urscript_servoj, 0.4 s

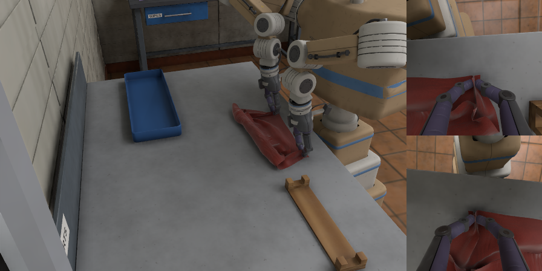R joints 115 4 -108 117 -60 21 124, 253 -72 17, -17 2 -99, 16 99 -1, 0, tips 0 -6 146, 0 10 147. L joints 117 17 -115 113 -67 24 80, 315 167 17, -17 4 -98, 24 97 0, 0, tips 0 9 146, 0 -8 147. Torso joints 398. Base. Camera 941 842 679, -34 -75 -56, -90 43 -4
servoj([2.0120, 0.0662, -1.8826, 2.0477, -1.0550, 0.3608, 2.1578]) # right
rq_move(255) # right
set_thumb([0.000, -0.006, 0.146]) # right
set_index([0.000, 0.010, 0.147]) # right
servoj([2.0338, 0.2927, -2.0081, 1.9691, -1.1630, 0.4102, 1.3942]) # left
rq_move(255) # left
set_thumb([0.000, 0.009, 0.146]) # left
set_index([0.000, -0.008, 0.147]) # left
set_torso([0.398])
set_base([0.000, 0.000, 0.0000])

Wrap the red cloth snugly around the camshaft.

servoj([2.0916, 0.1267, -1.8788, 1.9690, -1.0843, 0.4810, 2.0516]) # right
rq_move(254) # right
set_thumb([0.000, 0.014, 0.136]) # right
set_index([0.000, -0.019, 0.132]) # right
servoj([2.0991, 0.2544, -1.9920, 1.8429, -1.2095, 0.5235, 1.3117]) # left
set_thumb([0.000, -0.024, 0.125]) # left
set_index([0.000, 0.035, 0.113]) # left
